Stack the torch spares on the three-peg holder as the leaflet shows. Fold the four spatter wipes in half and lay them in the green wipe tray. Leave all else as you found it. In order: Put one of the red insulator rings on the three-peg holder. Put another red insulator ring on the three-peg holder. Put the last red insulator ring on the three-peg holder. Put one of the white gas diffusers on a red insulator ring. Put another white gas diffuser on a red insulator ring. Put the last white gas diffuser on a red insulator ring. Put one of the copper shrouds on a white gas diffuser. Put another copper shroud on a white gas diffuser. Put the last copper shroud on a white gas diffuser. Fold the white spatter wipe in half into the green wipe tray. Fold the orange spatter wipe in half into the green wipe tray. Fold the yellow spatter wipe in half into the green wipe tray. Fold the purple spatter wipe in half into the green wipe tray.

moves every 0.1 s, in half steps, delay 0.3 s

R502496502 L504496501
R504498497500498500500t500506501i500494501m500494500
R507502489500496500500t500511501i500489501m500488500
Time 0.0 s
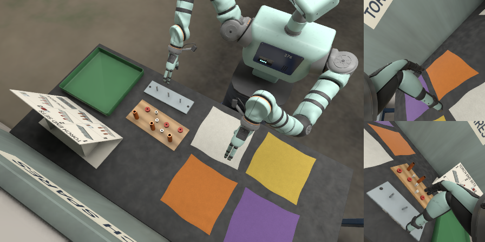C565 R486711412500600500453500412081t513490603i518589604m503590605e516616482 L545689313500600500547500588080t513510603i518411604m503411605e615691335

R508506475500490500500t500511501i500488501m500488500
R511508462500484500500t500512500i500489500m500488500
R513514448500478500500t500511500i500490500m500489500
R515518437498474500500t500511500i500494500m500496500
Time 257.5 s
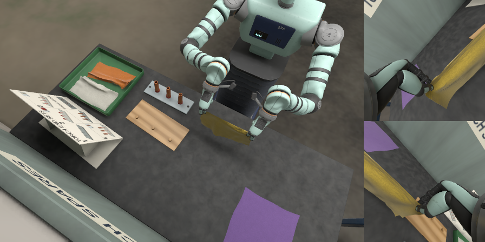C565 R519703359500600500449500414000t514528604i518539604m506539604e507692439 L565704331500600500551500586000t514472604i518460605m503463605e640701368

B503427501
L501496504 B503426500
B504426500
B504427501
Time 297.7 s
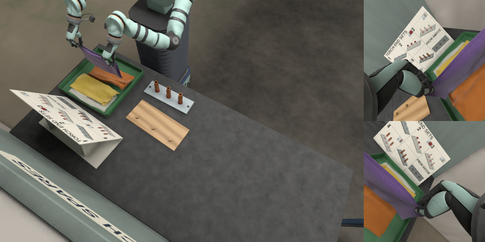C565 R366705451500600500449500414000t513524605i518536603m503537604e353694532 L412705423500600500552500586000t513477605i517465603m504465604e485702459

hold
hold
hold
hold
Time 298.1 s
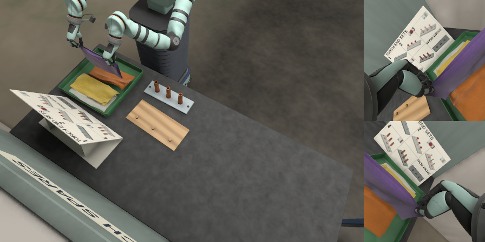C565 R367705450499600500449500414000t513524605i518536603m503537604e352694532 L413705423500600500552500586000t513477605i517465603m504465604e485702459

hold
hold
hold
hold
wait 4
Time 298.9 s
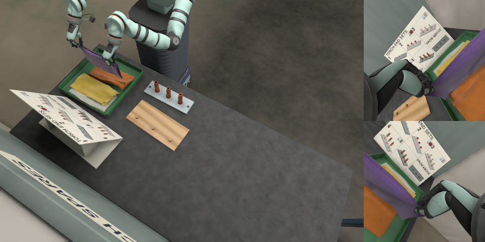C565 R367705450499600500449500414000t513524605i518536603m503537604e352694532 L413705423500600500552500586000t513477605i517465603m504465604e485702459

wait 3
R500498500 L500498502
R498498498 L500500500
R498500498 L498500498
R497502496 L497502496
R495502495 L497504494
R495504493 L495506493
R492506489 L493506493
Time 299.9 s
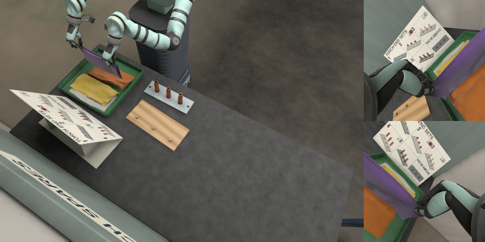C565 R366705449499600500449500414000t513524605i518536603m503537604e353694532 L412705422500600500552500586000t513477605i517465603m504465604e484702459

R490506487 L493508491
R488508486 L490510487500498500500
R488510484 L490514487
R487512482 L490516489
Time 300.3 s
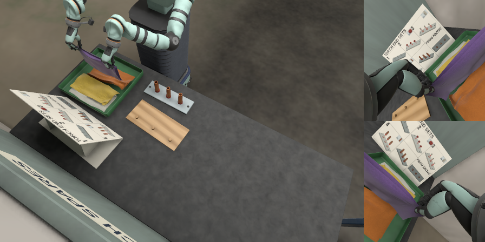C565 R365707447499600500449500414000t513524605i518536603m503537604e353694532 L411707420500600500551500586000t513477605i517465603m504465604e484702459

R488516484 L493520493
R492520489498498500500 L498524498498500500500
R497524496 L503526504
R500526502498500500500 L505528507498500502500
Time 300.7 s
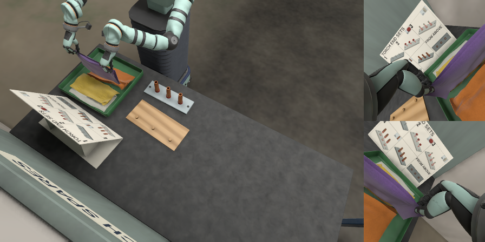C565 R362709444500600500449500414000t513524605i518536603m503537604e355693530 L408711418500600500551500586000t513477605i517465603m504465604e482701459

R503528506 L506526511496500503500
R506526511496500501500 L508522517
R508524517496500503500 L513518520498500502500
R513520522496500503500 L516516524496500503500
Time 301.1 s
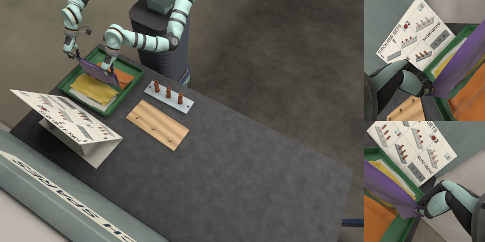C565 R360716441500600500450499414000t513524605i518536603m503537604e355695531 L408718417499600499551501586000t513477605i517465603m504465604e484705461

R516518526496500503500 L516516524496500503500
R516516526 L514516524496500503500
R516516526496500501500 L514516526
R514518526496500503500 L516518524496500501500
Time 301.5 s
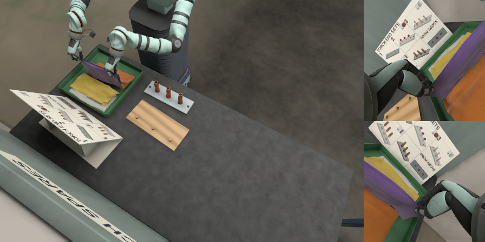C565 R361721443498600497450497414000t513524605i518536603m503537604e354701535 L410722420498600497551504586000t513477605i517465603m504465604e488710463

R514518526496500503500 L513518522496500503500
R516520524496500503500 L513518522496500503500
R516522524494500503500 L513520522494500503500
R514522524494500503500 L513522522494500503500
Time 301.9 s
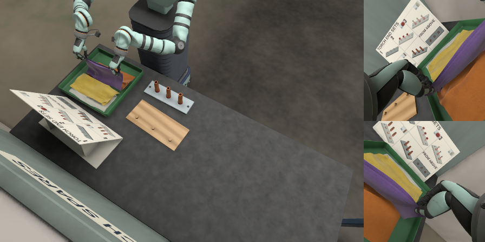C565 R365726449497600494450493414000t513524605i518536603m503537604e353706539 L413727426496600494551507586000t513477605i517465603m504465604e493715465

R513522522494500503500 L513520522494500503500
R513522522494500503500 L513520520494500503500
R511522523494500503500 L511522521496500503500
R511522523494500503500 L511522521496500503500
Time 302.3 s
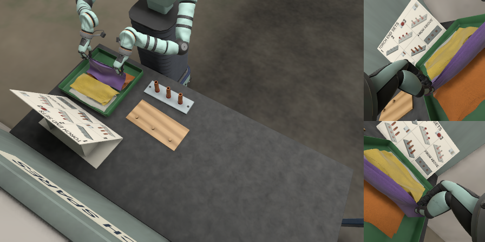C565 R368731454495599490450489414000t513524605i518536603m503537604e353711545 L415732430494599490550511586000t513477605i517465603m504465604e498720468

R513522520496500503500 L511520521494500503500
R513522518497500505500 L511520519494500503500
R511520519495500505500 L510520517494500503500
R508518515494500503500e496508517 L510518513496500503500
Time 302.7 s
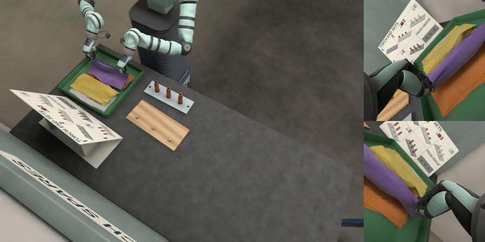C565 R370736458492599486450484415000t513524605i518536603m503537604e353716550 L418737434492599487550516585000t513477605i517465603m504465604e502724472

R508516513496500501500 L508516513496500503500
R506512511496500503500 L506512511496500503500
R505510509 L505510509
R505508509498500500500 L503506508498500502500
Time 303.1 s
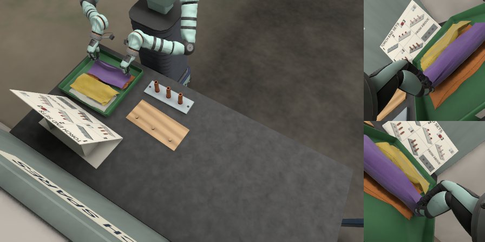C565 R373742462489598482451479416000t513524605i518536603m503537604e353719554 L420743438490598482550520584000t513477605i517465603m504465604e507728475

R503506508498500500500 L503504506e508498499
R503504506 L505504505498500500500
R503502504
R503500504 L503500504
